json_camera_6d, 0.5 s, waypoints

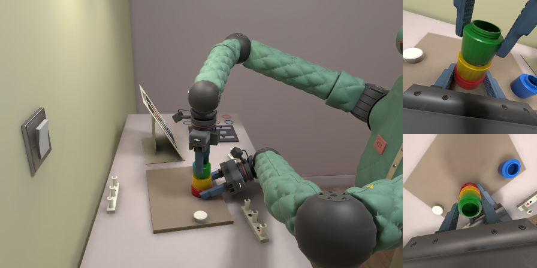R 3 91 989, -2 91 41, 30 -39 87, 48. L 4 162 1022, -93 38 3, -14 -41 90, 61. Camera 597, 2 -91 -41
{"right": {"position": [0.003, 0.091, 0.989], "rotation": [-0.954, -0.144, 0.262, 0.298, -0.390, 0.872], "gripper": 0.048}, "left": {"position": [0.004, 0.162, 1.022], "rotation": [-0.351, -0.829, -0.435, -0.141, -0.412, 0.900], "gripper": 0.061}}

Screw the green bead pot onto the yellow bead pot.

{"right": {"position": [0.003, 0.093, 0.990], "rotation": [-0.132, -0.412, 0.901, 0.991, -0.038, 0.128], "gripper": 0.044}, "left": {"position": [0.003, 0.163, 1.023], "rotation": [-0.355, -0.827, -0.436, -0.142, -0.414, 0.899], "gripper": 0.055}}
